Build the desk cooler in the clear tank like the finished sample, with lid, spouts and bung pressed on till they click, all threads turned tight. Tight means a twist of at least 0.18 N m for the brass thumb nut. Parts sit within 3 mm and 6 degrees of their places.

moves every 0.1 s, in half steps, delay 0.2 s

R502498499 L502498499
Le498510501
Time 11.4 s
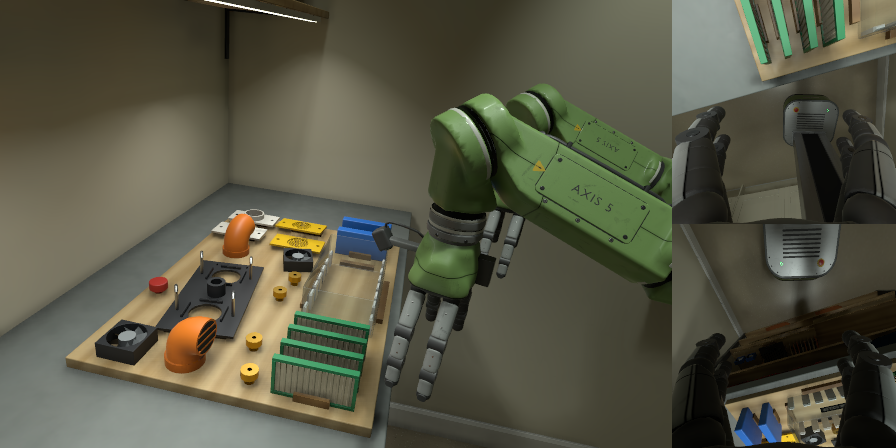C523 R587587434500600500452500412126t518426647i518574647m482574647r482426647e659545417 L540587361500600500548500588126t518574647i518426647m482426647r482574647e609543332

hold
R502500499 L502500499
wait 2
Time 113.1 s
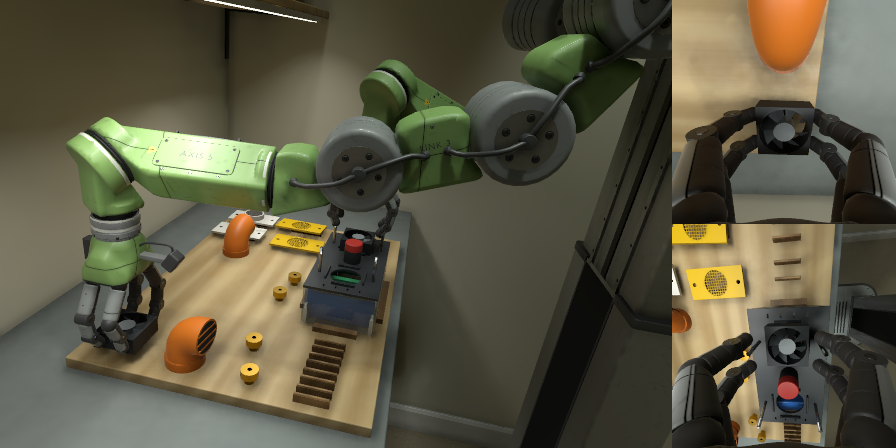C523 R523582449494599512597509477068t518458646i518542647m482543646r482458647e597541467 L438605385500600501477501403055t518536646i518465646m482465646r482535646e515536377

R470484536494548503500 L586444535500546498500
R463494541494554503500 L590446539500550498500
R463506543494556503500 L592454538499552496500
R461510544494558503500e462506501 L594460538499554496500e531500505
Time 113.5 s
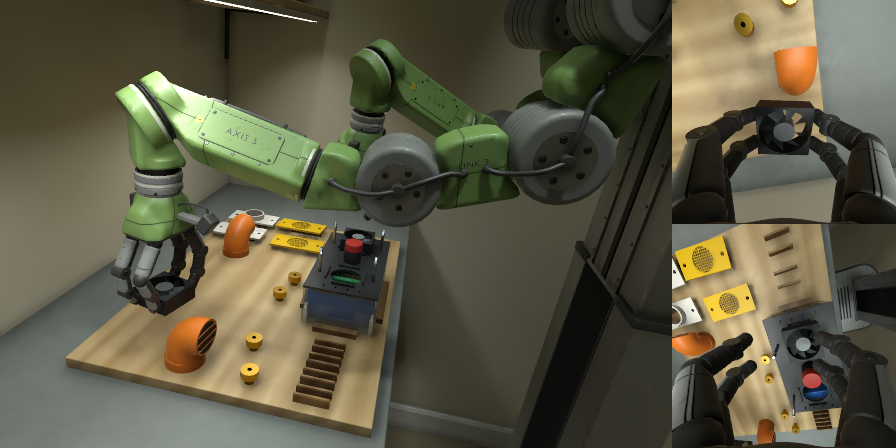C523 R518576455495599510587509452068t518458646i518542647m482543646r482458647e591540466 L452592391499600500452500412055t518536646i518465646m482465646r482535646e528541379

R461516544494558503500e464502504 L597464539500554498500
R461522544494556501500 L599468541500554500500
R463528543494556501500 L601472541500554498500
R463534541494558503500 L599476541499556496500
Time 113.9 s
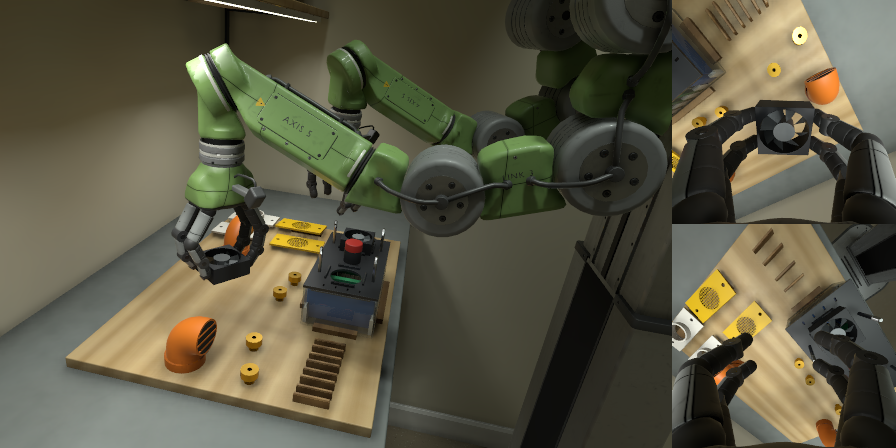C523 R509579464497600507560507420068t518458646i518542647m482543646r482458647e583542466 L471583399499600500423499436055t518536646i518465646m482465646r482535646e543543380

R463538541496556503500 L599480541501556496500
R465542541496554501500 L601486543501556496500
R468548536496548501500e468522512 L603496542499556496500
R471554532498544500500 L603506540499558496500e567482478
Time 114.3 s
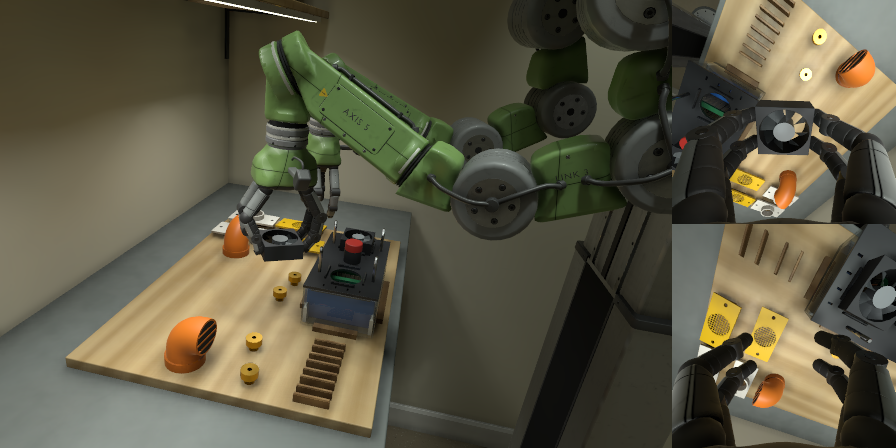C523 R501586473499600503522503402068t518458646i518542647m482543646r482458647e575547468 L492577408499600500404499471055t518536646i518465646m482465646r482535646e558542379

R476556527498538500500e487516506 L590522535499550496500e555492476
R482556522498530500500e495506505 L570538526500538498500e539512479
R488552512500518500500e497500505 L546550516502524498500e524526486
R493542505500508502500e498496500 L522552508502512498500e514524489
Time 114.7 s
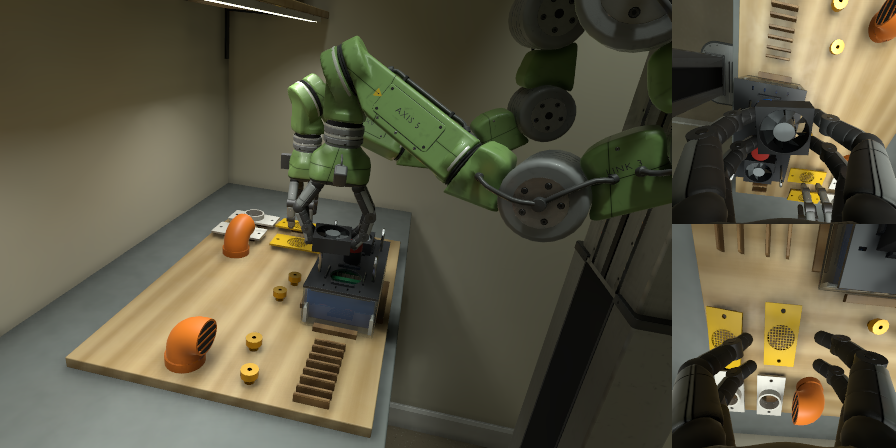C523 R494597480501600501489501401068t518458646i518542647m482543646r482458647e569550471 L511578416500600499400500509055t518536646i518465646m482465646r482535646e571541375

R498526502500504502500 L507540503
R502512500 L502520500
hold
hold
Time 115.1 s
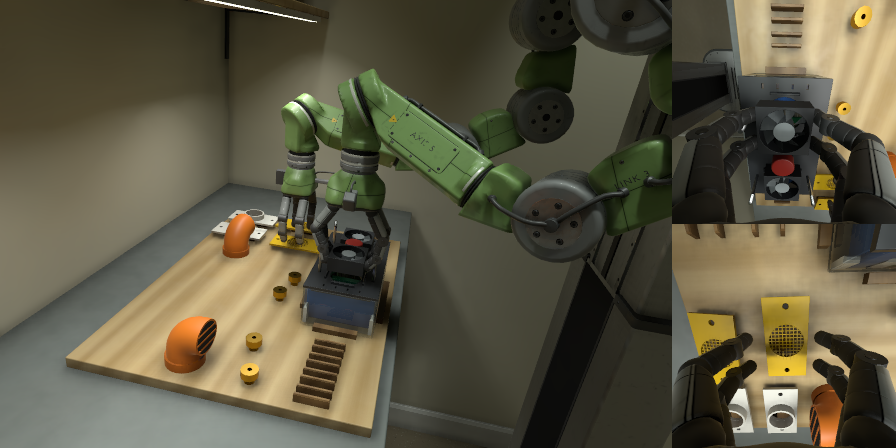C523 R492606482501600500479500402068t518458646i518542647m482543646r482458647e568550472 L517588418501600499402501521055t518536646i518465646m482465646r482535646e575545372

hold
hold
hold
hold
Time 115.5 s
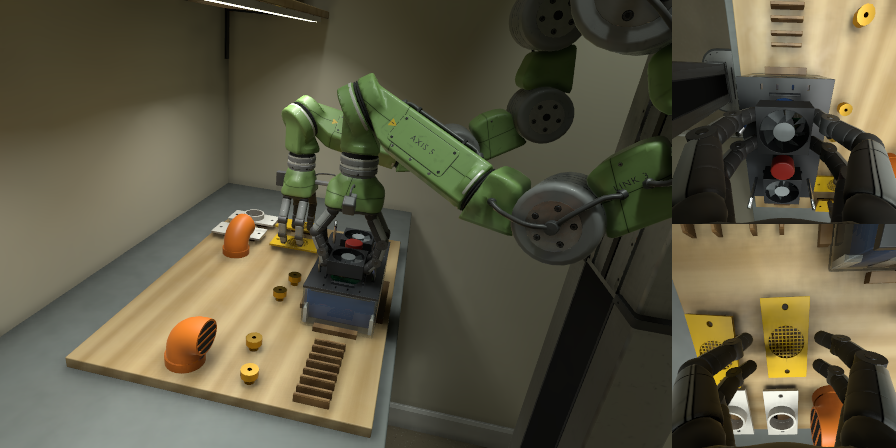C523 R492607482501600500479500402068t518458646i518542647m482543646r482458647e568550471 L517589418501600500402501520055t518536646i518465646m482465646r482535646e575546372

R502498498
hold
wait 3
L502500500
L502506498
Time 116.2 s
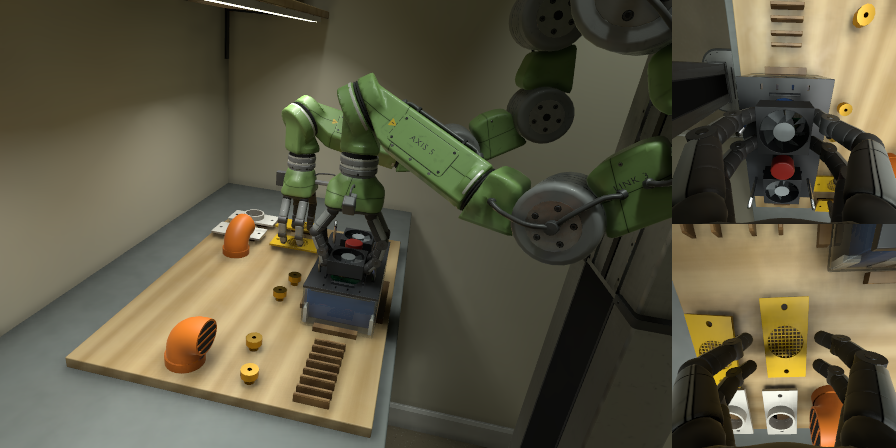C523 R492607481501600500479500402068t518458646i518542647m482543646r482458647e568550471 L517589418501600500402501520055t518536646i518465646m482465646r482535646e575546372

L504510497498500502500
L504514497
R502498500 L502516498
L502512500
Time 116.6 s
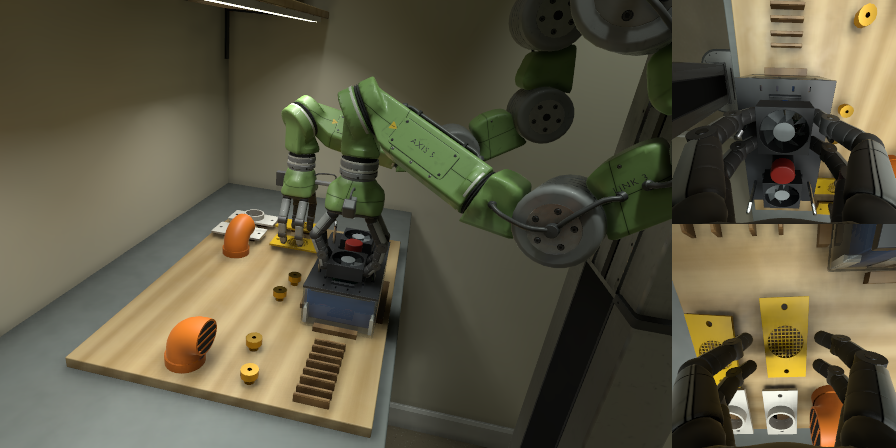C523 R492607482501600500479500402068t518458646i518542647m482543646r482458647e568550471 L517591418500600499402501520055t518536646i518465646m482465646r482535646e575547372

L502504500
hold
hold
R504510497500498500500t500501500i500499500m500499500r500501500
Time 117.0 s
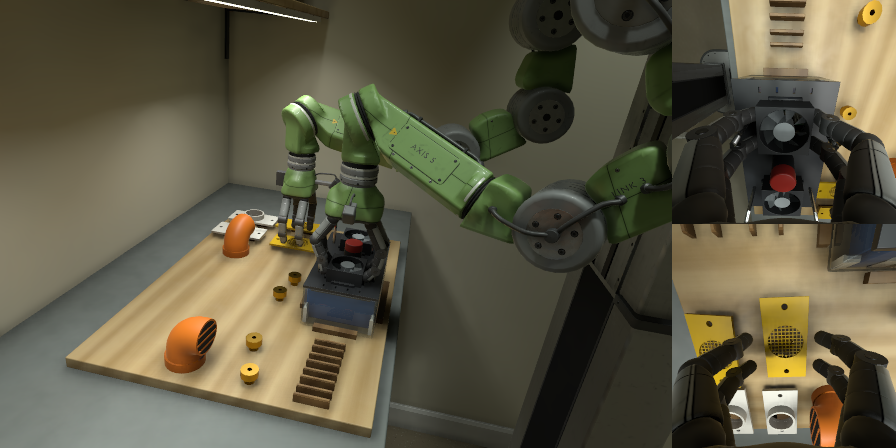C523 R492607482501600500479500402068t518458646i518542647m482543646r482458647e568550471 L517593418500600499402500520055t518536646i518465646m482465646r482535646e576548372

R505522495t500505500i500493500m500493500r500507500
R505528495t500501500i500499500m500499500r500501500
R502526498
R502516500m500502500
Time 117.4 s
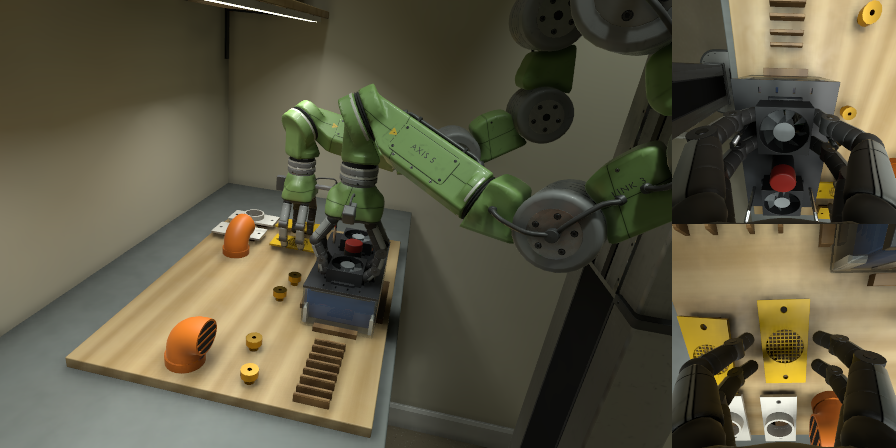C523 R493610481501600500480500402062t518460646i518539647m482539646r482461647e568551471 L517593418500600499402500520055t518536646i518465646m482465646r482535646e576548372

hold
hold
Rt500503500i500497500m500497500r500503500 Lt500490498i500514497m500514497r500485497
Rt500508500i500491500m500491500r500509500 Lt500497499i500505499m500505499r500495499
Rt500502500i500497500m500497500r500503500 Lt500501500i500499500m500499500r500501500
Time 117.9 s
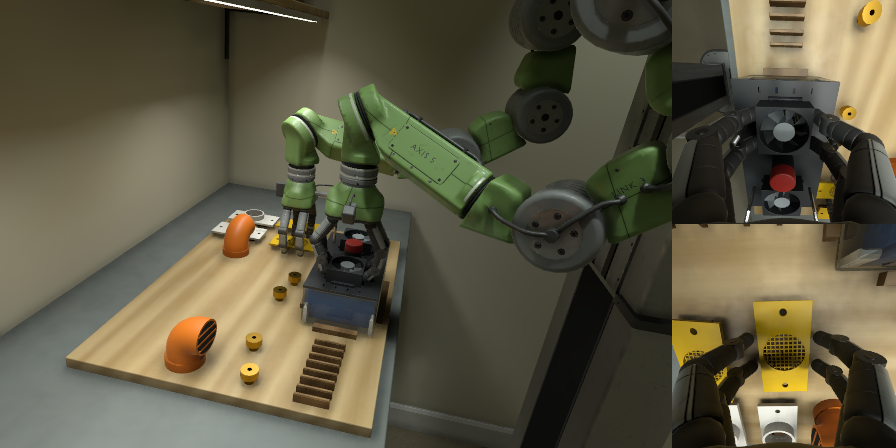C523 R493613481501600500480500402065t518459646i518541647m482541646r482459647e569552471 L517593418500600499402500520055t518536646i518465646m482465646r482535646e576548372

Rt500506499i500491499m500491499r500509499 Lt500501500i500499500m500499500r500501500
Rt500510498i500486497m500486497r500514497 Lt500502500i500498500m500499500r500501500
Rt500512498i500483496m500483497r500518496 Lt500502500i500498500m500498500r500502500
Ri500484497 Lt500505500i500495500m500495500r500505500
Rr500516497 Lm500495500r500505500
hold
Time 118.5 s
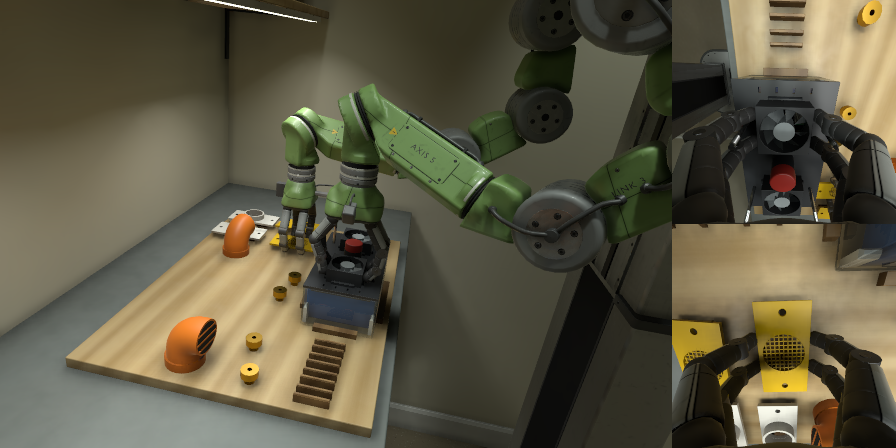C523 R493613481501600500480500402053t518465646i518534646m482534646r482465646e569552471 L517593418500600499402500520062t518539646i518462646m482462646r482538646e576548372

hold
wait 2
L502498500
L502486500
R502496500 L502472500
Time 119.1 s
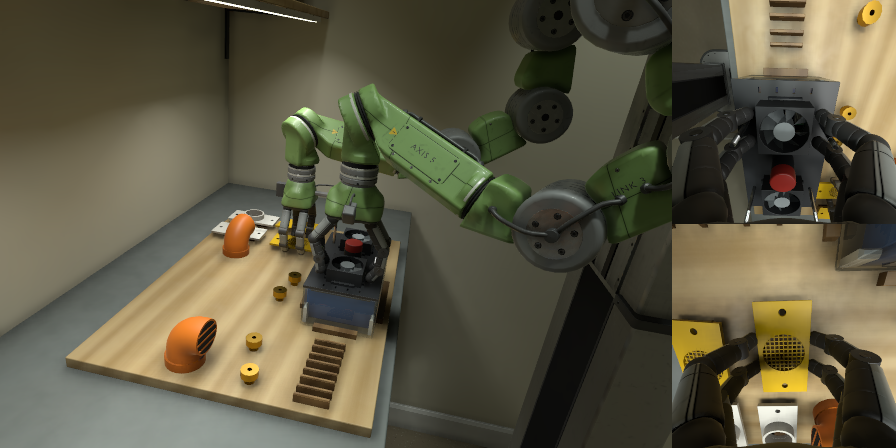C523 R493613481501600500480500402053t518465646i518534646m482534646r482465646e569552471 L517593418500600499402500520069t518542646i518458646m482458646r482542646e576548372

R502476500 L502458498
R502452498 L502450498
R503424493 L502456498
R506406489 L499468496
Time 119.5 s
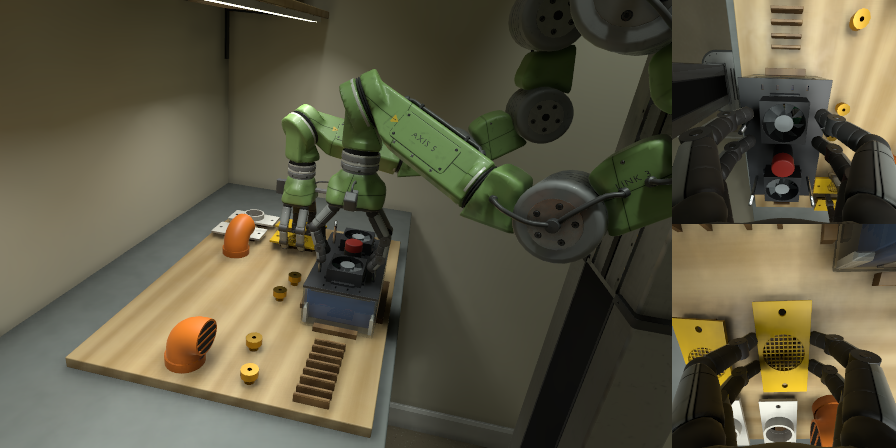C523 R493610481501600500480500402053t518465646i518534646m482534646r482465646e569552471 L517586418500600499402500520069t518542646i518458646m482458646r482542646e575545372

R513402471 L489478486
R520412452 L479486475
R528428432 L467494461
R532442419 L457500453
